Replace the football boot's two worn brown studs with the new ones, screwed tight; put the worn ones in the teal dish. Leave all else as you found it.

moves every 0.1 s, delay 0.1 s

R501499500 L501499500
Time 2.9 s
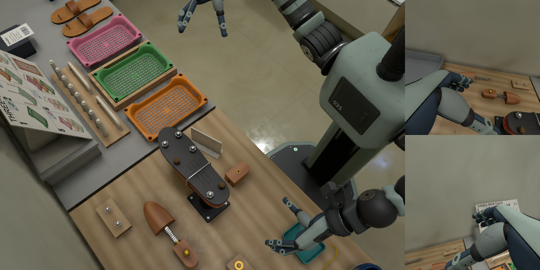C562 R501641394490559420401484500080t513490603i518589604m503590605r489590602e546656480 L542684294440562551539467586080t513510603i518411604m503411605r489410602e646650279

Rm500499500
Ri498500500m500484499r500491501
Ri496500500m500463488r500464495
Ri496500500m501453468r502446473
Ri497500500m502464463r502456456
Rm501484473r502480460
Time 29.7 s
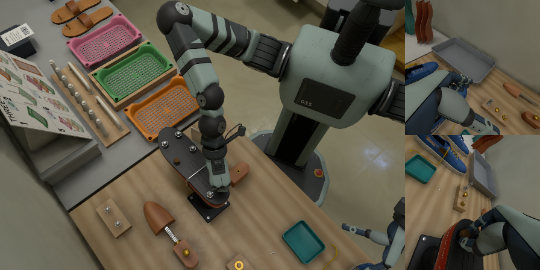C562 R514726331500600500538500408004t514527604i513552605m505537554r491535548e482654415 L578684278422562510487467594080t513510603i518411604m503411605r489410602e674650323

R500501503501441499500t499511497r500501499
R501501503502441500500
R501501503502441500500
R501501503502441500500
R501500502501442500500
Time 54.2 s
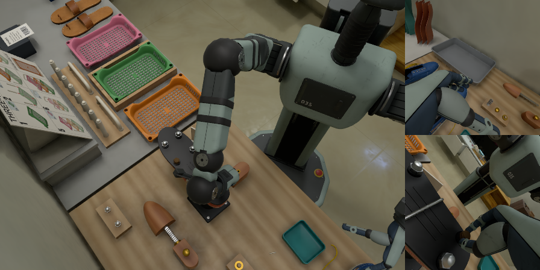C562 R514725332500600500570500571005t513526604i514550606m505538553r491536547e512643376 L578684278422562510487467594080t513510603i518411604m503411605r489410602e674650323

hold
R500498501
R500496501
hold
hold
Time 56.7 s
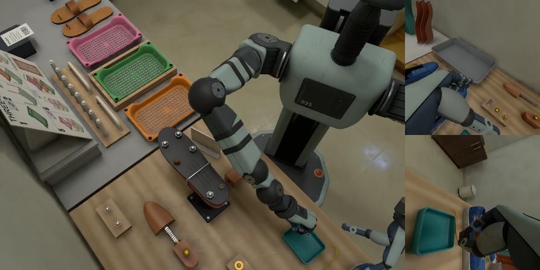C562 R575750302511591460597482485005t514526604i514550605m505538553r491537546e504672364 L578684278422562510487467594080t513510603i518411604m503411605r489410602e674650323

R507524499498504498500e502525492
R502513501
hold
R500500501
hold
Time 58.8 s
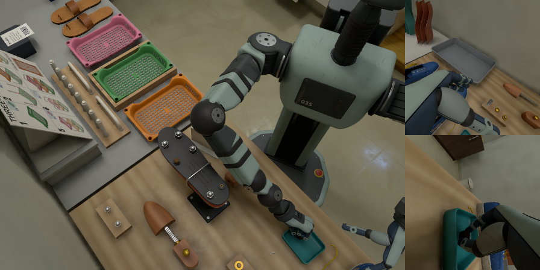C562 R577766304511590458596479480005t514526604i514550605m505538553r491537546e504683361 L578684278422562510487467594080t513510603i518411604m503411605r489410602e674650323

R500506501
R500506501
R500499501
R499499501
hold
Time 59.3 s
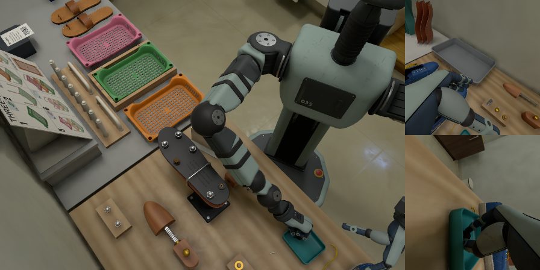C562 R576767304511590457596479480005t514526604i514550606m505538553r491537546e504684361 L578684278422562510487467594080t513510603i518411604m503411605r489410602e674650323

hold
hold
hold
Rt501513496i501487495
R500499501t500506498i500494498
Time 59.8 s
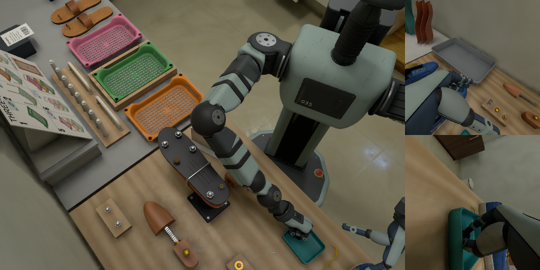C562 R576767304511590458596479480005t514526604i514550606m505538553r491537546e504684361 L578684278422562510487467594080t513510603i518411604m503411605r489410602e674650323

R500498501t500499500i501500500
R500497501i501500500
R500496501i500501500
Rt500499500i500501500
R499497501i500501500
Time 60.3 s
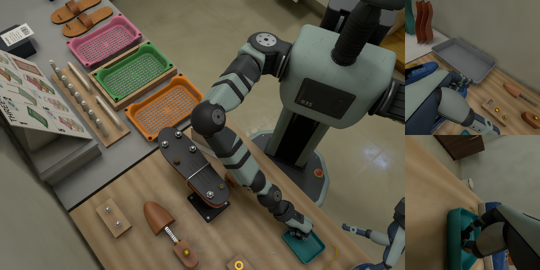C562 R577766304511590458596479480008t514524604i514552606m505538553r491537546e504683361 L578684278422562510487467594080t513510603i518411604m503411605r489410602e674650323

Rt500495500i500506500m500500501r500500501
Rt499493500i499508499m500499504r500499504
Rt499495500m500498506
Rt499498500i499503500m500499506r500499504
R500498502t499499500i499502500m500500505r500499504
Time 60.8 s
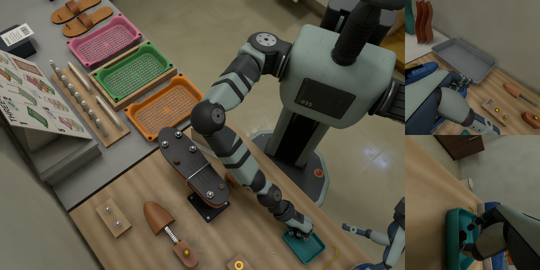C562 R576766304511590458596479480017t513518604i513560605m505536558r491536550e504683361 L578684278422562510487467594080t513510603i518411604m503411605r489410602e674650323

R498490502t500497500i500504500r500499504
R495479501t500497500r500499504
R486469501501503499500m500500501
R476463503502506498500i500501500m500500501
R464459503503509496500
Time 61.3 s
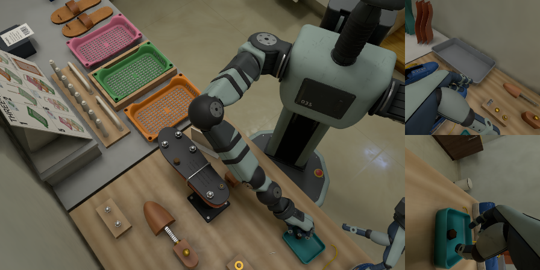C562 R573757304510590458595479477022t513515604i513564605m505536562r491534555e500674366 L579684278422562510487467594080t513510603i518411604m503411605r489410602e674650323

R455458503505511495500
R450460503506513495500e473480538
R448461503506515495500e475483540
R447462504506517495500e479484540
R447461503507518495500e483484539
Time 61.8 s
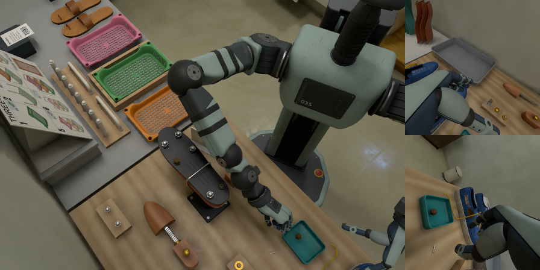C562 R549736306510593464585474455022t513515604i513564605m505536562r491534555e487663386 L578684278422562511487467594080t513510603i518411604m503411605r489410602e674650323

R447462504507519495500
R446463503507520495500
R444468503508521495500
R442474503508522495500
R439482503507523496500
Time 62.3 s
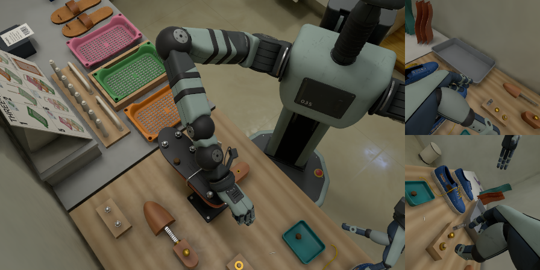C562 R520719308507596474561475425022t513515604i513564605m505536562r491534555e482657404 L578684278422562510487467594080t513510603i518411604m503411605r489410602e674650323

R437491504507522497500
R437501504507522497500
R438510503507522498500e496508502
R440519503507522499500
R442525503507522499500
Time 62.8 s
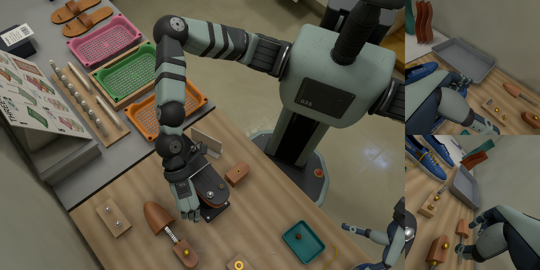C562 R488718309504599484525483405022t513515604i513564605m505536562r491534555e480659409 L578684278422562510487467594080t513510603i518411604m503411605r489410602e674650323

R444529503506521499500
R446532503506520500500
R446534503505519500500
R447533503505518500500
R448533503504517501500
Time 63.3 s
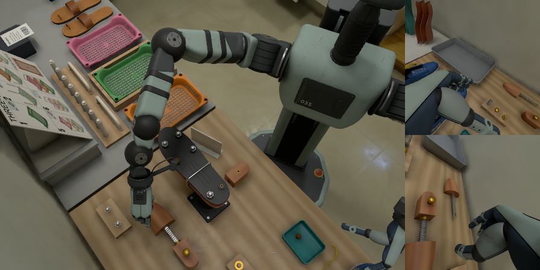C562 R458735311502600494489494401022t513515604i513564605m505536562r491534555e479666401 L578684278422562510487467594080t513510603i518411604m503411605r489410602e674650323

R450532503503515501500
R456530503503512501500
R465527502502508501500
R477522502501505501500
R487517502500503501500
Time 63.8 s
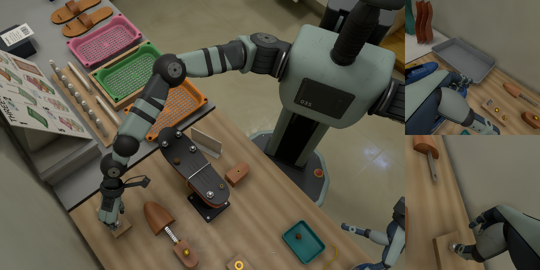C562 R435751312501600500469500405022t513515604i513564605m505536562r491534555e479678391 L578684278422562510486467594080t513510603i518411604m503411605r489410602e674650323

R495509501500502501500
hold
hold
R501499501
hold
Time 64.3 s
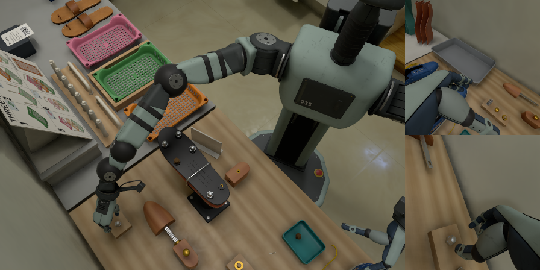C562 R432755313500600500466500406022t513515604i513564605m505536562r491534555e480680389 L578684278422562510487467594080t513510603i518411604m503411605r489410602e674650323

R501501501
R503508503
R505516505
R504521505
R503519503
R502511501
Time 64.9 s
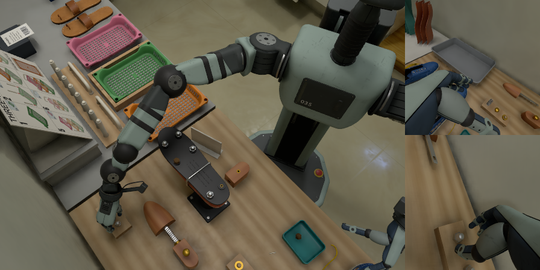C562 R434762314500600500466500406022t513515604i513564605m505536562r491534555e479684390 L578684279422562510487467594080t513510603i518411604m503411605r489410602e674650323

hold
hold
hold
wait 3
R502498501
hold
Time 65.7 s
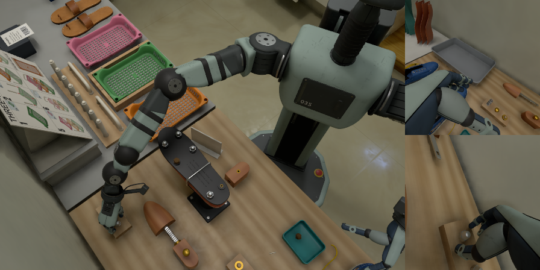C562 R434764314500600500466500406022t513515604i513564605m505536562r491534555e479685390 L578684278422562510487467594080t513510603i518411604m503411605r489410602e674650323

hold
hold
R501501501
R501503501
R501504501
R501505501
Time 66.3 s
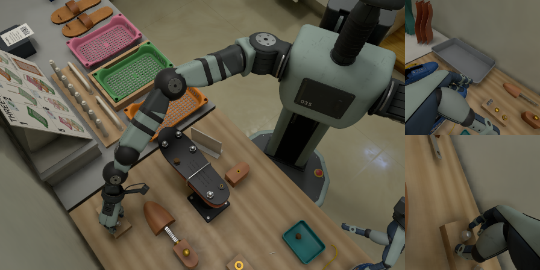C562 R434764314500600500466500406022t513515604i513564605m505536562r491534555e479685390 L578684278422562510487467594080t513510603i518411604m503411605r489410602e674650323

R501505501
R501499501
hold
hold
hold
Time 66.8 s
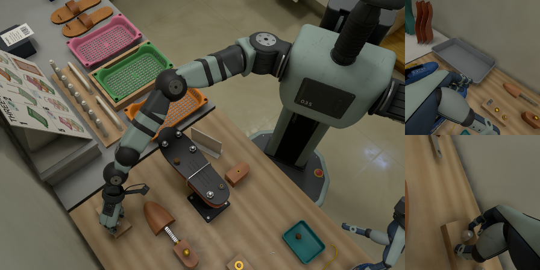C562 R434765314500600500466500406022t513515604i513564605m505536562r491534555e479686389 L578684278422562510487467594080t513510603i518411604m503411605r489410602e674650323

hold
hold
R501499501t500501500
Rt500505500i500496500
R501499500
Ri500496500
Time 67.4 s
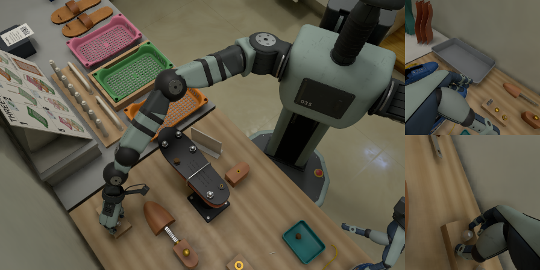C562 R434765314500600500466500406019t513517604i513563605m505536562r491534555e479686389 L578684278422562510487467594080t513510603i518411604m503411605r489410602e674650323

Rt500503500i500496500
Rt500503500r500500499
Rt500506499i500494499m500500497r500500497
Rt500506499i501493499
Rt500506499
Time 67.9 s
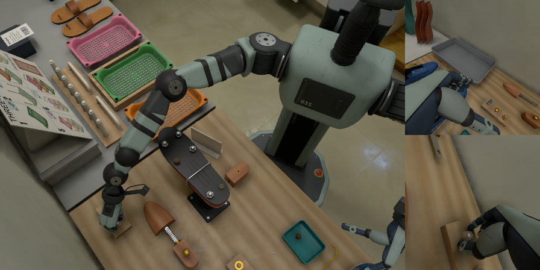C562 R434765313500600500466500406009t513524604i513555605m505536560r491534553e479686389 L578684278422562510487467594080t513510603i518411604m503411605r489410602e674650323

Rt500497501i500502501m500500502r500500502
Rt500496501i499503501m500500503
Rt500502500i500498500m500500502
Rt500507499i500494499m500500498r500500498
Ri500493498
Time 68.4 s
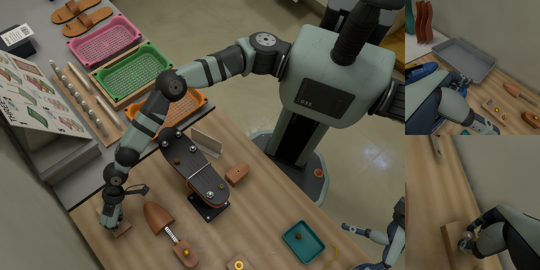C562 R434765313500600500466500406006t513526604i513553605m505536561r491534554e479686389 L578684278422562510487467594080t513510603i518411604m503411605r489410602e674650323

Rt500505499i500494499m500500497
Rm500500497r500500498
Rt500505499r500500498
Rt500506498i501494498m500500497r500500498
Rt500507498r500500498
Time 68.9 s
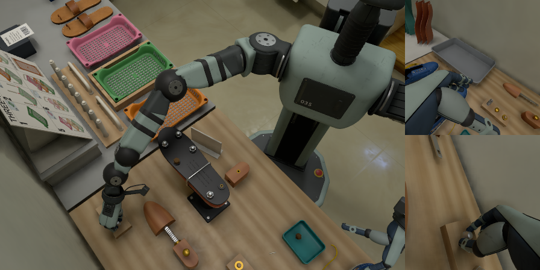C562 R434765313500600500466500406005t513526604i513552605m506536557r491534551e479686389 L578684278422562510487467594080t513510603i518411604m503411605r489410602e674650323

hold
Rm500501498r500501498
hold
R501497501
R501495501
R501492501
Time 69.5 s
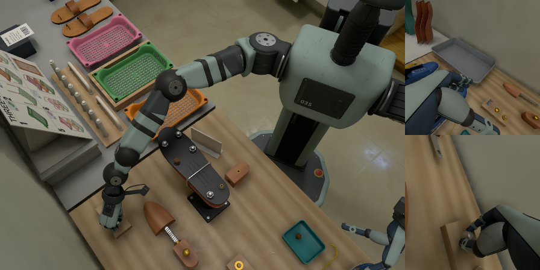C562 R434764313500600500466500406005t512527604i513552605m506537554r491535548e479685389 L578684278422562510487467594080t513510603i518411604m503411605r489410602e674650323

R501490502
R501491502
R501495501
hold
hold
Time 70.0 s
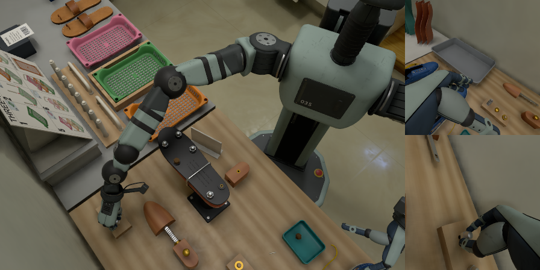C562 R434761314500600500466500406005t512527604i513552605m506537554r491535548e479683390 L578684278422562510487467594080t513510603i518411604m503411605r489410602e674650323

hold
R504489502500499500500
R507478503499496501500
R513465504496488504500
R519459507494480506500
R526454509491472510500
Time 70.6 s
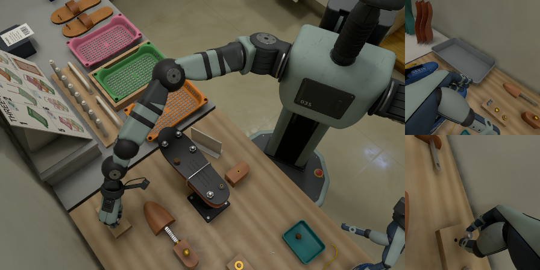C562 R437754314498600498474497404005t512527604i513552605m506537554r491535548e478677394 L578684278422562510487467594080t513510603i518411604m503411605r489410602e674650323

R531452510490466513500
R532453510491462515500
R531456509494461516500e502482522
R529459508497461517500
R529460508499461517500
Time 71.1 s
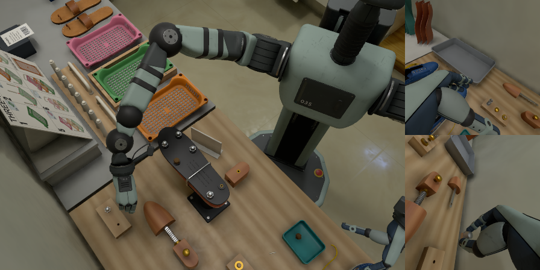C562 R452728318481595475541484410005t512527604i513552605m506537554r491535548e478662413 L578684279422562510487467594080t513510603i518411604m503411605r489410602e674650323

R530461508503461516500
R532463508506461515500
R536466508509461514500
R540473509512461512500
R543484509515461509500t502507499i501494499r500501500
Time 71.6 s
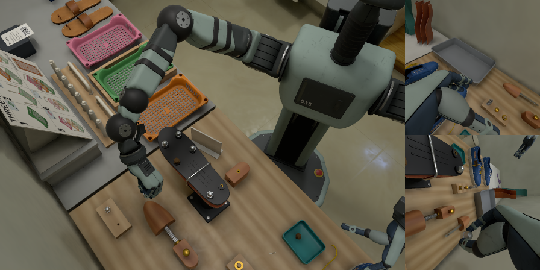C562 R466711321477591466588505453005t512527604i513552605m506537554r491535548e485649410 L578684279422562510487467594080t513510603i518411604m503411605r489410602e674650323

R546495509517461507500
R548503510518461504500
R550507510519462501500
R551510511518462498500
R552512511517464496500
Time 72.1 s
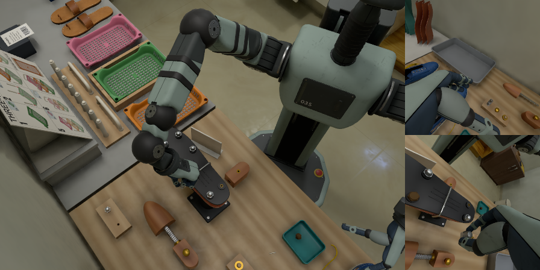C562 R493710327488598483594517531005t514527604i513553605m506537554r491536548e504639389 L578684278422562510486467594080t513510603i518411604m503411605r489410602e674650323

R548514511514470495500
R541516510511476495500t500506498i501493498
R529516507507484496500
R517515505503491498500
R507510503
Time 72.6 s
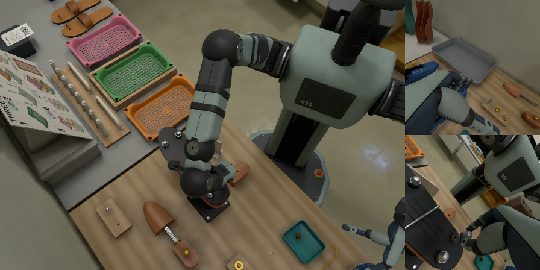C562 R513717331500600500571500570005t513527604i513553605m506537554r491536548e513641378 L579684278422562510487467594080t513510603i518411604m503411605r489410602e674650323

hold
hold
hold
R500499501500500500500
hold
R500501501
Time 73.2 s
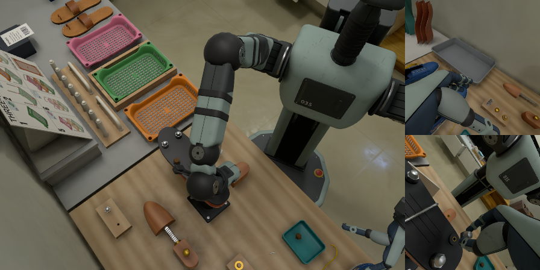C562 R514719332500600500570500571005t513527604i513553605m506537554r491536548e513641378 L578684278422562510487467594080t513510603i518411604m503411605r489410602e674650323

R499503501
R499505501
R499506501
R499506501
R500505502
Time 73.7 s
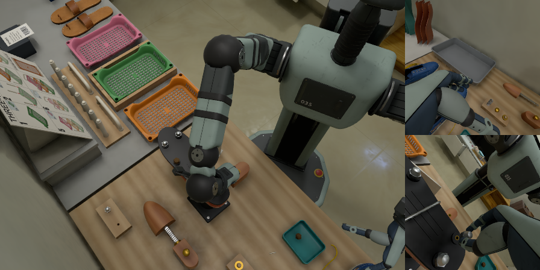C562 R514722332500600500570500571005t513527604i513553605m506537554r491536548e513642377 L578684278422562510487467594080t513510603i518411604m503411605r489410602e674650323

R500505502
R500505501
R500506501
R500506501
R500506501
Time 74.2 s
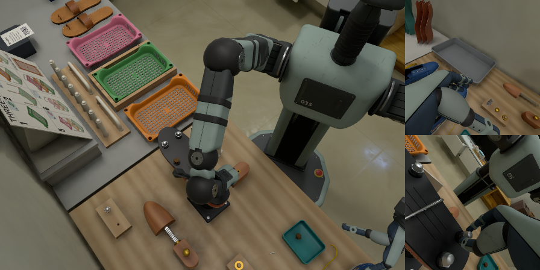C562 R514725332500600500570500571005t514527604i513552605m506537554r491536548e512643376 L578684278422562510487467594080t513510603i518411604m503411605r489410602e674650323

R500505501
R500499501t499506498
hold
hold
hold
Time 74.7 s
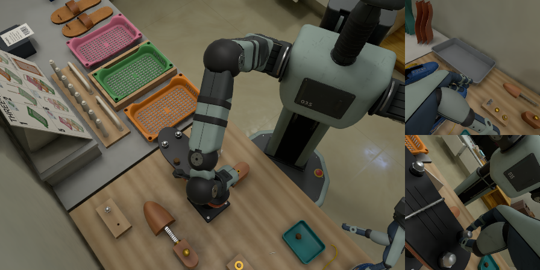C562 R514725332500600500570500571005t513527604i513552605m506537554r491536548e512643375 L578684278422562510487467594080t513510603i518411604m503411605r489410602e674650323

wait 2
R500500501500508500500i501492498
R500501501500518500500t499507498r500500499
R499501501499534500500m500500499
R499501502499549500500
R498501502499557500500
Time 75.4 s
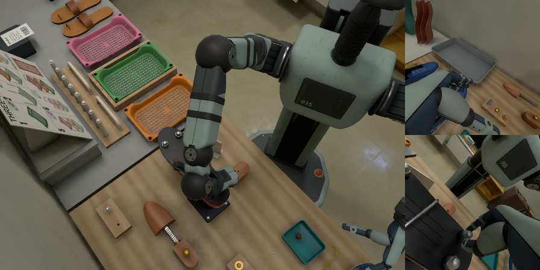C562 R514725332500600500590500543005t512527604i513552605m506537553r491536548e501644385 L578684278422562510487467594080t513510603i518411604m503411605r489410602e674650323

R498501502500558499500
R498501501500558499500
R498502501499558500500e476507547
R498502501499558501500t502506498i501491497r500500499
R498502502499558500500
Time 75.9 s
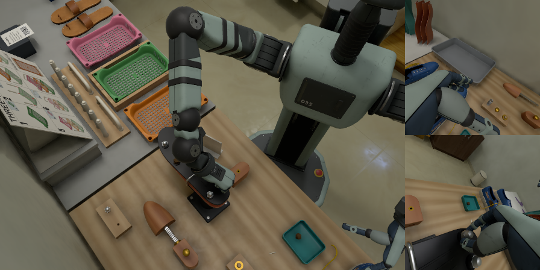C562 R514725332500600500583500444004t512528604i513553606m506537553r491536547e487646410 L579684278422562510487467594080t513510603i518411604m503411605r489410602e674650323

R498502501500559500500
R498502501500559500500
R498502502499556501500e519481488
R498501502499554501500e519485474
R499501502500552501500e522489461
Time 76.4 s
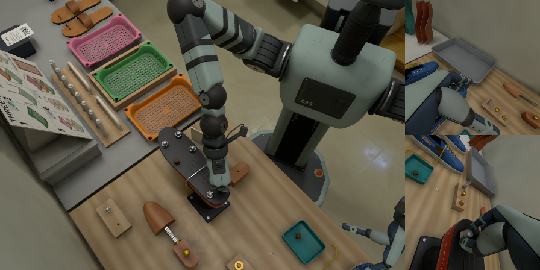C562 R515726332501600500496500400005t513527604i513552605m506537553r491536547e493640410 L579684278422562510487467594080t513510603i518411604m503411605r489410602e674650323

R499501501500552500500
R499500501499544500500e544483456
R500500501499533501500
R500499502500519501500
R499498502500508500500
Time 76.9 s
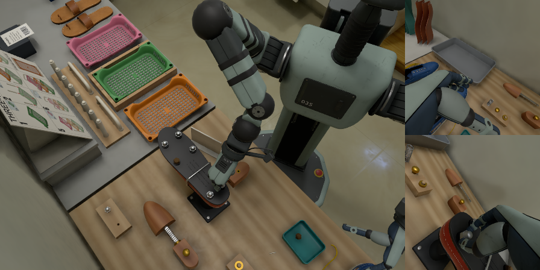C562 R514726331500600500429500430005t513526604i513551605m506537553r491536546e509633393 L579684278422562510487467594080t513510603i518411604m503411605r489410602e674650323

R499497502
hold
hold
hold
R500500502500501500500t500504499i500497499
R500501502500502500500t501500500i500499500
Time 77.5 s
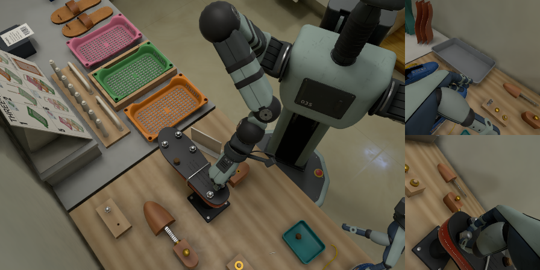C562 R514726332500600500426500432006t513526604i513551605m506537553r491536546e510633392 L578684278422562510487467594080t513510603i518411604m503411605r489410602e674650323

R500501502500500500500t500499500i500501500
R500500502500496500500t500499500
R500500501500489500500t500499500i500501500
R499500501500481500500t500498500i500501500
R499501501501468500500t500496500i500504500
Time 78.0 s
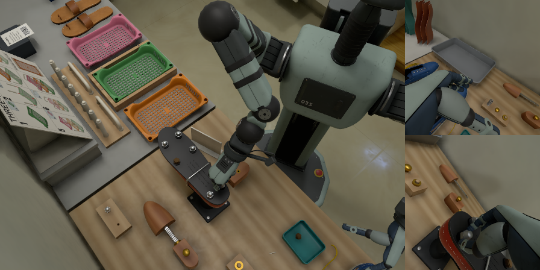C562 R515726332500600500433500426008t513524604i513553605m506537553r491536546e506634395 L578684278422562510487467594080t513510603i518411604m503411605r489410602e674650323

R498501502501456500500i500503500e448528540
R498500502501451500500i500504500m500499504r500499504
R498500502500449500500t500498500m500500505
R500500501501447500500m500500505r500499504
R501500501501445500500i500501500m500500505r500499505
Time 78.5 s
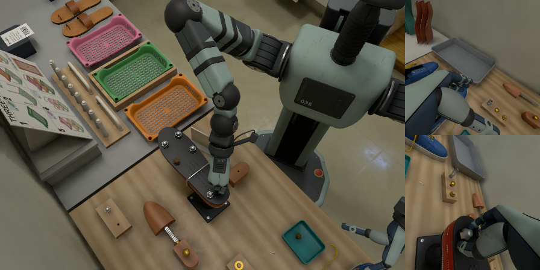C562 R514726332500600500506500400014t513520604i513558605m506537557r492535550e485649414 L578684279422562510487467594080t513510603i518411604m503411605r489410602e674650323

R501499501500442500500m500500505
R501499500500441500500r500499504e498508482
R501499500500441500500
R502499501501442500500r500500501
R502498501501442500500
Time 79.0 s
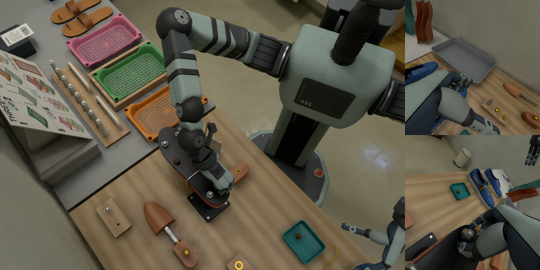C562 R514726331500600500589500454015t513520604i513559605m506537562r492533555e485651404 L578684278422562510486467594080t513510603i518411604m503411605r489410602e674650323

R503498501500442500500
R503499501500441499500t500502500i500498500
R502499501501441500500t500504500i500496500
R502499501501449500500
R502499501500462500500i500496500
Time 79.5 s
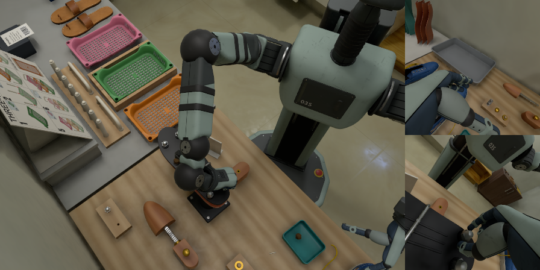C562 R514726331500600500585500553012t513522604i513556605m506537562r492534555e508644378 L578684278422562510486467594080t513510603i518411604m503411605r489410602e674650323

R500499502500477500500t500503500i500496500
R499499502500490501500i500496500
Rt500503500i500496500
R499500501500500500500t500503500i499500500
Ri500495499
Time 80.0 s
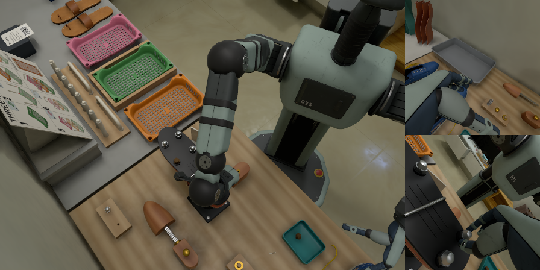C562 R514725332500600500566500575007t513525604i513552606m506537562r492534555e514643374 L578684278422562510487467594080t513510603i518411604m503411605r489410602e674650323

Rt501508498i502490497m500500498r500500498
R500500502t501512496i502485494m500500497
R500500502499501500500r500500497
R500500502499506500500t501513496i502485495m500500497
R499500501500514500500r500500498
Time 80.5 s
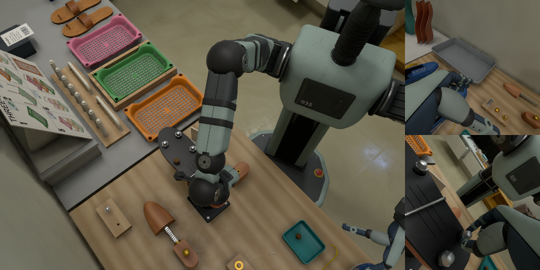C562 R515725332500600500568500573005t513526604i513551605m506537559r492534552e513643375 L579684278422562510487467594080t513510603i518411604m503411605r489410602e674650323

R499501502500529500500i502486496m500500497r500500498
R499501502500544500500t502513496r500500498
R498501502499551499500e454508541
R498501502499553499500m500500498r500500498
R498501502500553500500
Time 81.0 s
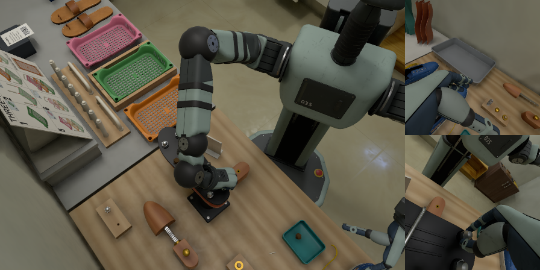C562 R515725331500600499600500509004t511527604i513551606m506537556r492534550e494646392 L578684278422562510487467594080t513510603i518411604m503411605r489410602e674650323

R498502502500553500500
R498502502500553500500t504513496i503485494m500500498r500501498
R498502503499553500500
R498502503499553500500e490505531
R498502503500553500500
